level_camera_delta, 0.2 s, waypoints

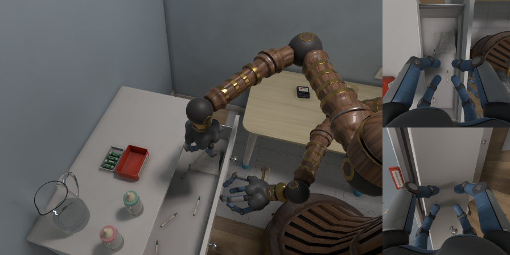R 130 1087 472, -78 58 23, 19 58 -79, 58, tips 0 -37 178, 40 0 179, 0 40 179, -39 0 179. L 30 911 607, 7 97 24, 87 -17 46, 46, tips 0 33 179, 33 0 179, 0 -33 179, -32 0 179. Camera 1209, -2 80 60, 100 2 0

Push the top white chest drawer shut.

R474500507500500500504t500497501i500500500m500500500r500500501 L500500500502500499501t500500500i499500500m500500500r500500500
